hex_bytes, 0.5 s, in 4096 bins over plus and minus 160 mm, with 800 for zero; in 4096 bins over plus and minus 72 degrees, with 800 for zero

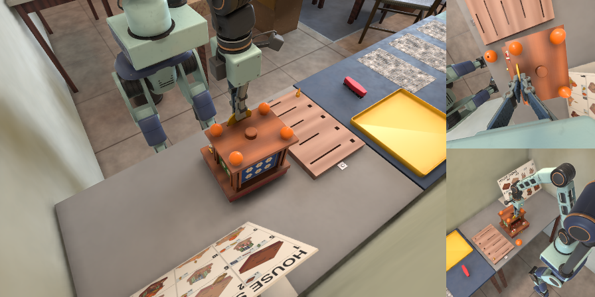R 22 438 425, 6 100 3, 48 0 -88, 3. Base. Camera 629, -3 81 58, 100 4 0

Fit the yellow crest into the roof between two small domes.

7FB7EA83F8027CE801FFF800800800
